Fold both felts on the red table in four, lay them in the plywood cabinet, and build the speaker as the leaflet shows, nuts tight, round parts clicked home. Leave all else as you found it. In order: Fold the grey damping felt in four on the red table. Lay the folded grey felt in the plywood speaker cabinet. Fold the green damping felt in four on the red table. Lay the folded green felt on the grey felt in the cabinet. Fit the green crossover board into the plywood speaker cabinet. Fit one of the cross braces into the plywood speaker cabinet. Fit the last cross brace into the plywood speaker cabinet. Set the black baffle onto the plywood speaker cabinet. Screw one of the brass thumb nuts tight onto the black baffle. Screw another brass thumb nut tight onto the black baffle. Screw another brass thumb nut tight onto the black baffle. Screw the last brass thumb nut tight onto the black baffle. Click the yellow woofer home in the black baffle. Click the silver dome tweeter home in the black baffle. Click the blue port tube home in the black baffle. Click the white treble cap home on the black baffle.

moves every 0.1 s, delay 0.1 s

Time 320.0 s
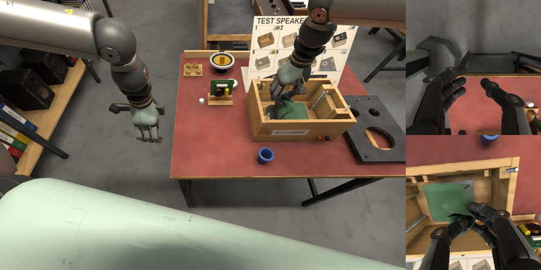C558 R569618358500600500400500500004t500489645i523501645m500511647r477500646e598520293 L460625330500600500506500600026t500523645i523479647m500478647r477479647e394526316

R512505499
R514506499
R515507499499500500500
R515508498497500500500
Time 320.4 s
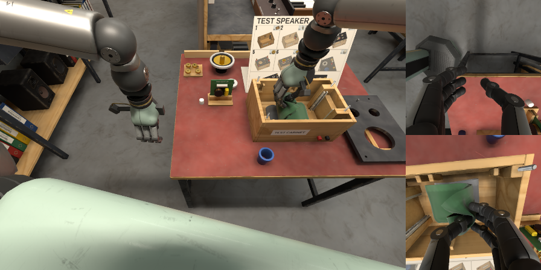C558 R573620358500600500400500501004t500489645i523501645m500511647r477500646e600521292 L460625330500600500506500600026t500523645i523479647m500478647r477479647e394526316

R514509499497500500500
R514509499497500500500
R514509499496500500500
R514509499496500500500
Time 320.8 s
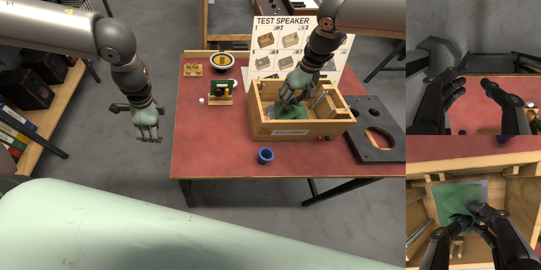C558 R580624358499600495400499501004t500489645i523501645m500511647r477500646e600524293 L460625330500600500506500600026t500523645i523479647m500478647r477479647e394526316

R513510499e499515506
R513510499
R514511498
R513511499
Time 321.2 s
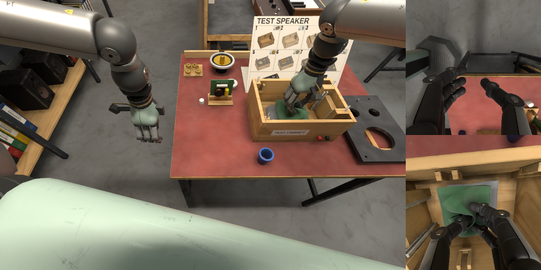C558 R585629358499600492400499501004t500489645i523501645m500511647r477500646e600529295 L460625330500600500507500600026t500523645i523479647m500478647r477479647e394526316

R512511499
R511511499
R509509499
R507507499
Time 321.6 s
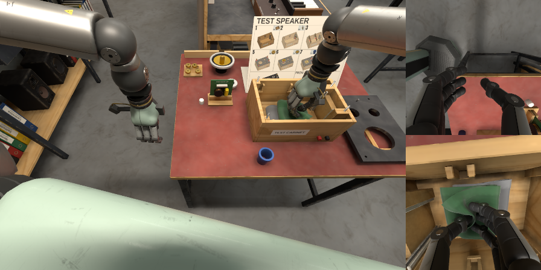C558 R591634358499600492400499501004t500489645i523501645m500511647r477500646e602532295 L460625330500600500506500600026t500523645i523479647m500478647r477479647e394526316

hold
R501501498
hold
hold
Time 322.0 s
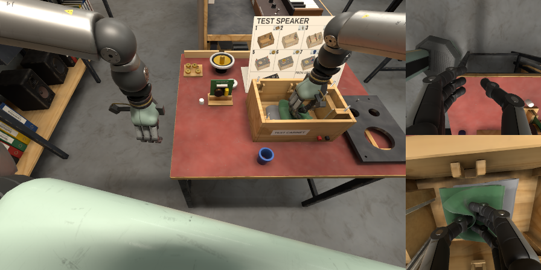C558 R592636358499600492400499501004t500489645i523501645m500511647r477500646e602534295 L460625330500600500506500600026t500523645i523479647m500478647r477479647e394526316

R502501499
R503502499
R504502499
R505503498
R505504498
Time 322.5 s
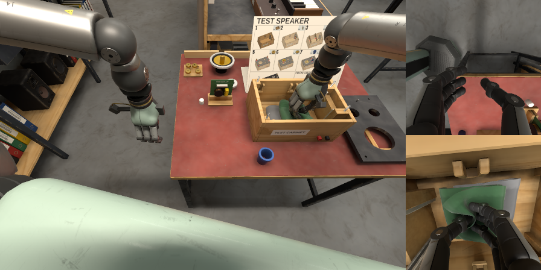C558 R593637358499600492400499501004t500489645i523501645m500511647r477500646e602534295 L460625331500600500506500600026t500523645i523479647m500478647r477479647e394526316

R505504499
R505503499
R504503498
hold
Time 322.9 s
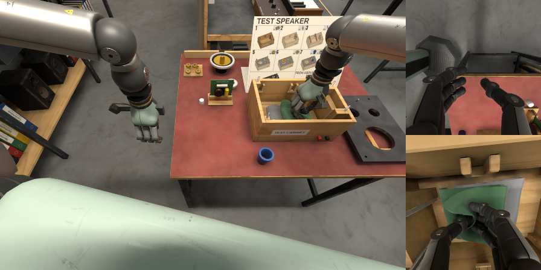C558 R595638358499600492400499501004t500489645i523501645m500511647r477500646e603535295 L460625331500600500506500600026t500523645i523479647m500478647r477479647e395526316

hold
hold
R503502498t500515492i500496498m500489496r500495497
R504502498t500504496i500507500m500498498r500506500
R505502498t500489499i500520501m500510499r500520501
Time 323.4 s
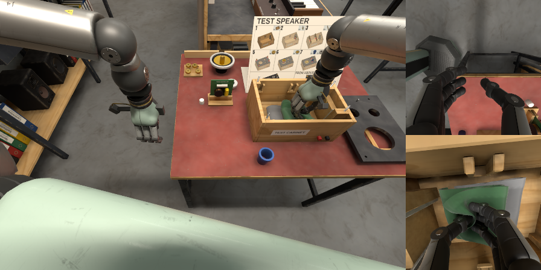C558 R596638358499600492400499501004t500489645i523501645m500511647r477501646e603535295 L460625331500600500506500600026t500523645i523479647m500478647r477479647e395526316

R505501498t500481500i500524501m500516499r500522501
R504501498t500480501i500523501m500516500r500525501
R503501498t500488501i500518501m500513500r500522501
R503501498i500513500m500509500r500517500
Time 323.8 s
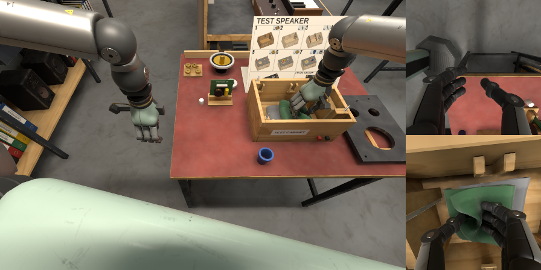C558 R597638358499600492400499501035t500473645i523525646m500526646r477523646e603535294 L460625331500600500506500600026t500523645i523479647m500478647r477479647e394526316

R502500499i500509500r500512500
R502500499i500505500r500507500e498508503
R502500499i500501500m500501500r500503500e498508503
R503500498i500497500m500499500r500500501e500509502
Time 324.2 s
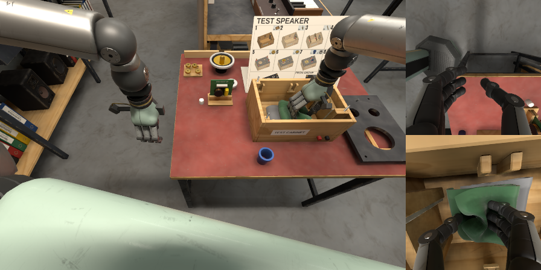C558 R598638358499600492400499501044t500471645i523535646m500533646r477535646e604536294 L460625331500600500506500600026t500523645i523479647m500478647r477479647e394526316

R503499498i500494501m500498501r500498501
R504500498i500493501m500497501r500496501
R504500499i500493500m500496500r500495500
R503500499i500494500m500495500r500494500
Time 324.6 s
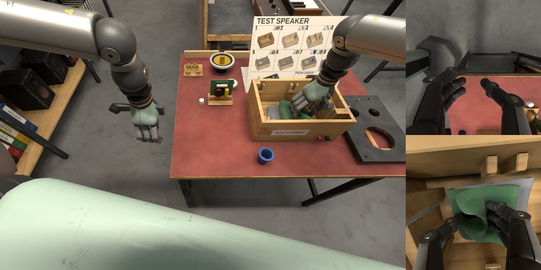C558 R600638358499600492400499501044t500471645i523530647m500532647r477535647e605538294 L460625331500600500506500600026t500523645i523479647m500478647r477479647e394526316

Rm500495500r500493500
Rm500495500r500493500
Ri500498499
Rr500495499
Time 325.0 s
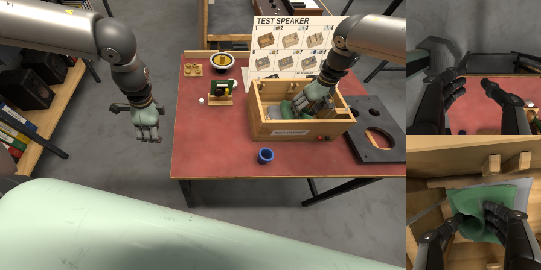C558 R600638358499600492400499501040t500471645i523526647m500528647r477530647e605538294 L460625331500600500506500600026t500523645i523479647m500478647r477479647e394526316

R501499498
R501497498r500496499
R500493499i500501500
R499489499
R498486499i500502500m500499499
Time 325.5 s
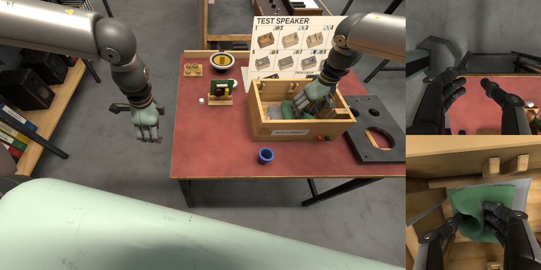C558 R600637358499600492400499501039t500471645i523526646m500527647r477527646e605537294 L460625330500600500506500600026t500523645i523479647m500478647r477479647e394526316

R498483499r500499500
R497480498m500501500r500502500
R495477498
R495479499
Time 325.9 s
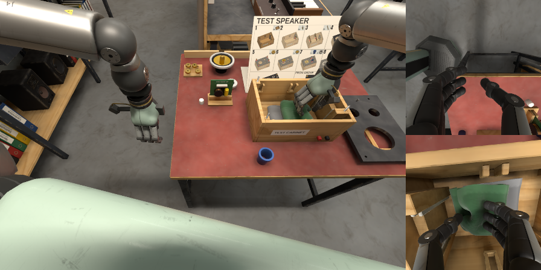C558 R599630358499600492400499501038t500471645i523527646m500526646r477525646e605533293 L460625330500600500507500600026t500523645i523479647m500478647r477479647e394526316

R496483499m500501500
R498490499
hold
hold
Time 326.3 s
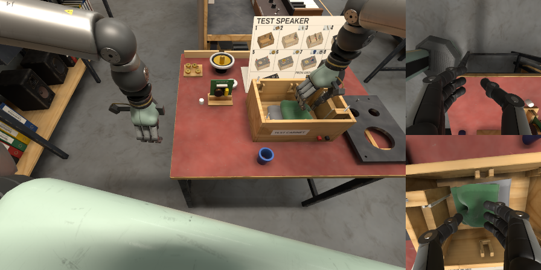C558 R598623358499600492400499501039t500471645i523528646m500527646r477527646e605529292 L460625331500600500506500600026t500523645i523479647m500478647r477479647e394526316

R501505498
R501511498
R502516499
R503519499
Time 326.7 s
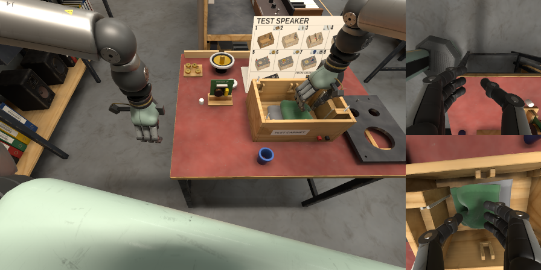C558 R598625358499600492400499501039t500471645i523528646m500528646r477527646e605531292 L460625331500600500506500600026t500523645i523479647m500478647r477479647e394526316

R503519499
R502517498
R501513499
R501511499
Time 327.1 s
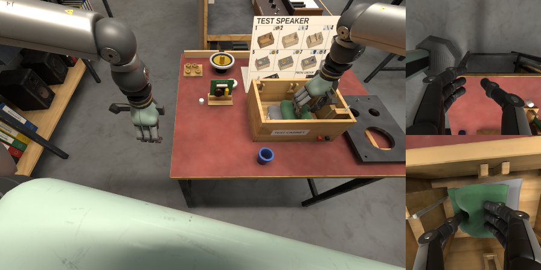C558 R599633358499600492400499501039t500471645i523528646m500528646r477527646e605536293 L460625330500600500506500600026t500523645i523479647m500478647r477479647e394526316

R500509499
R500507498
R500505498
R500503498r500501501
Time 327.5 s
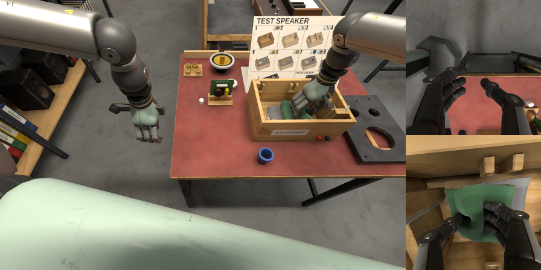C558 R599638358499600492400499501039t500471645i523527646m500527646r477527646e605538294 L460625330500600500506500600026t500523645i523479647m500478647r477479647e394526316

hold
hold
R498500499i500501501m500501501
R497500499
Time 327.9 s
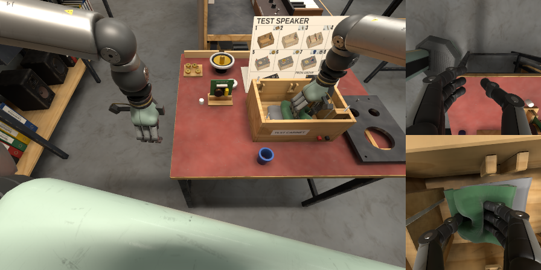C558 R599638358499600492400499501039t500471645i523527646m500527646r477527647e605539294 L460625331500600500506500600026t500523645i523479647m500478647r477479647e394526316

R496500498r500502501
R494500498m500501500
R494500499r500502500
R493500499r500502500
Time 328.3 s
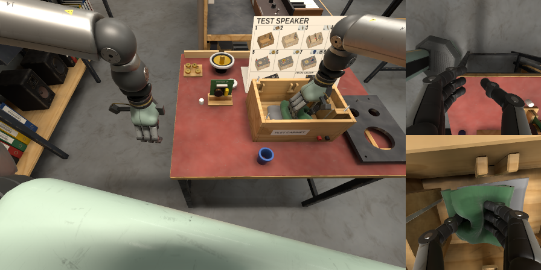C558 R597638358499600492400499501039t500471645i523528647m500527647r477527647e605539294 L460625331500600500506500600026t500523645i523479647m500478647r477479647e394526316

R493500499
R494499499i500501500
R494499499
R493499499m500502500
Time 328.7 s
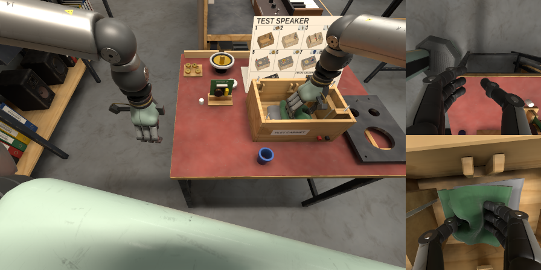C558 R595638358499600492400499501039t500471645i523527647m500527647r477527647e604539295 L460625330500600500506500600026t500523645i523479647m500478647r477479647e394526316

R494500498r500503500
R494500498
R495500498
R497499499
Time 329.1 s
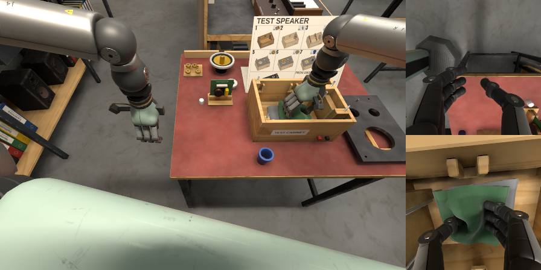C558 R592639358499600492400499501040t500470645i523528647m500529647r477529646e604539295 L460625330500600500507500600026t500523645i523479647m500478647r477479647e394526316

hold
Rr500501500
Ri500501499m500500501
Rr500500501
hold
R499500499t500501500i500500501m500498500
Rt500505500i500497501m500494499r500496500
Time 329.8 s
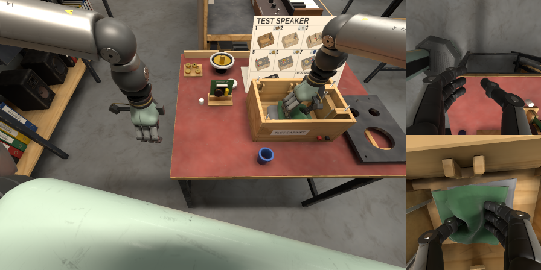C558 R591638358499600492400499501040t500470645i523528646m500528647r477528647e603539295 L460625330500600500506500600026t500523645i523479647m500478647r477479647e394526316

R498500498i500496501m500494500r500494500
R497499498t500505500i500495500m500494500r500494500
R498499499t500505500i500495500m500494500r500494500
R498500499t500505500i500495500m500494500r500494500
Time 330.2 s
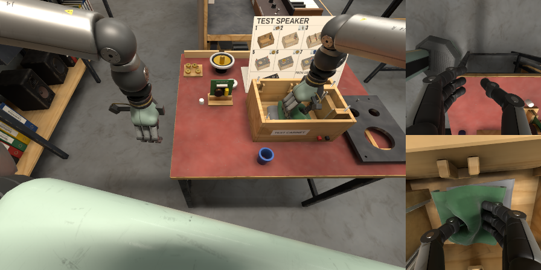C558 R590638358499600492400499501030t500475645i523523647m500522647r477523647e603539295 L460625330500600500506500600026t500523645i523479647m500478647r477479647e394526316

R498500499t500505500i500495500m500494500r500494500
R498499498t500506500i500495500m500493500r500494500
R498499498t500506500i500495500m500493499r500493499
R498500499t500506500i500495500m500493499r500493499
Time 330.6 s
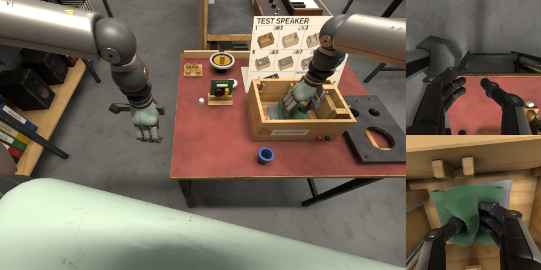C558 R589638358499600492400499501019t500479645i523518647m500516647r477517647e603539295 L460625330500600500506500600026t500523645i523479647m500478647r477479647e394526316

R498500499t500506500i500495500m500493500r500494500e493499504
R498500499t500506500i500495500m500494500r500495500
R498499498t500507499i500494500m500493499r500494500
R498500498t500503499i500494500m500492499r500493500
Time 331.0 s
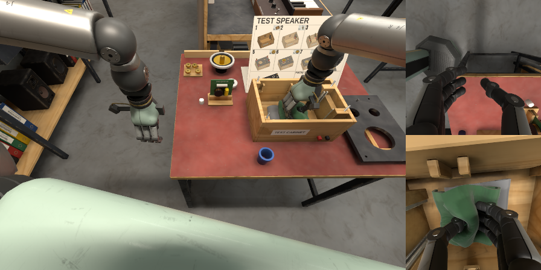C558 R589638358499600492400499501010t500483646i523513647m500511648r477511647e602537296 L460625330500600500506500600026t500523645i523479647m500478647r477479647e394526316

R498500499i500494500m500492499
Ri500494500m500491499r500492499
Ri500493499m500491498r500492498
Ri500493499m500495498
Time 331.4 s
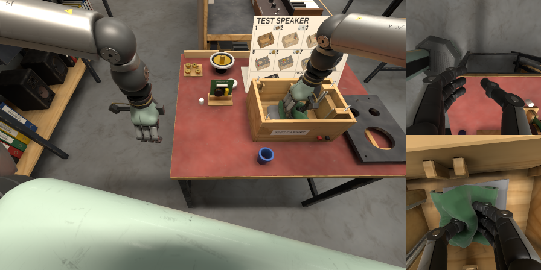C558 R588638358499600492400499501008t500481646i523507648m500507649r477505648e602537296 L460625331500600500506500600026t500523645i523479647m500478647r477479647e394526316

Rt500510497i500496498m500492497
Rt500517494i500494497m500489495r500493497
Rt500523490i500492495m500486493r500490495
hold
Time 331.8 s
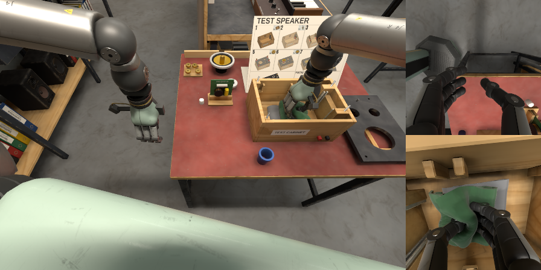C558 R588638358499600492400499501006t500483646i523502646m500507649r477502647e602538296 L460625331500600500506500600026t500523645i523479647m500478647r477479647e394526316

hold
R499498498
R498496498
R498493499
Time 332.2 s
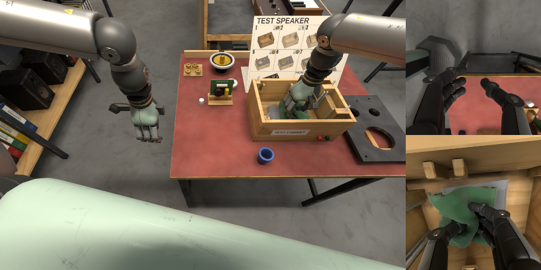C558 R588638358499600492400499501005t500484646i523501645m500507648r477501646e602537296 L460625330500600500506500600026t500523645i523479647m500478647r477479647e394526316

R497491499i500495498
R495489499
R495488499
R494487498
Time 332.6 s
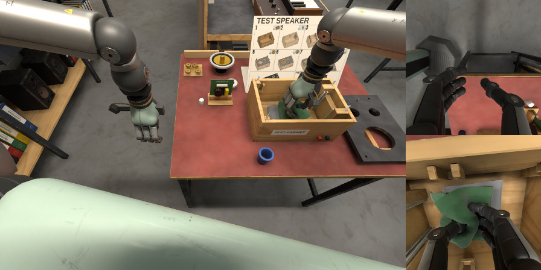C558 R586634358499600492400499500005t500484646i523500645m500508648r477501646e602536295 L460625330500600500506500600026t500523645i523479647m500478647r477479647e394526316

R493486498
R493485499
R493485499
R494488498499500500500
